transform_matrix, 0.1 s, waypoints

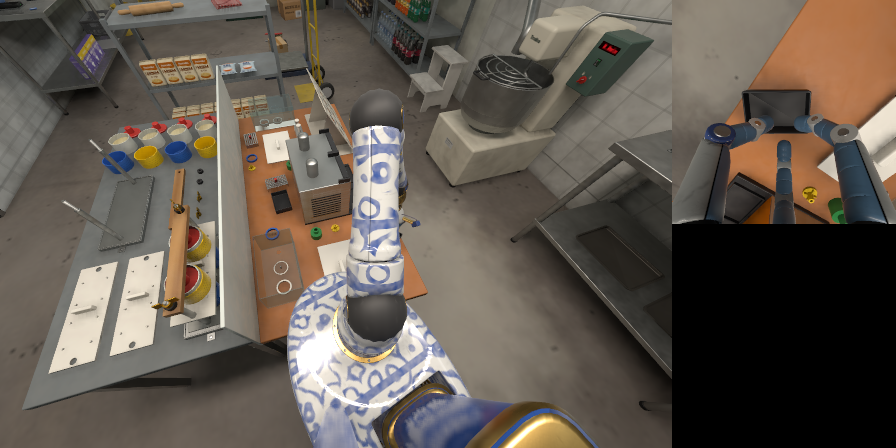R 310 -297 91, -12 -5 -99, 10 99 -6, 28, tips 0 -22 147, 19 11 147, -19 11 147. Base. Camera 1 116 878, 47 -27 -84, -49 -87 0
matrix: -0.988 0.097 -0.120 0.310 0.104 0.993 -0.053 -0.297 0.114 -0.065 -0.991 0.091; gripper: 0.028; thumb: 0.000 -0.022 0.147; index: 0.019 0.011 0.147; middle: -0.019 0.011 0.147
base: 0.000 0.000 0.000

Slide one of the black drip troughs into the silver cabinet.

matrix: -0.987 0.106 -0.121 0.282 0.113 0.992 -0.053 -0.322 0.114 -0.066 -0.991 0.091
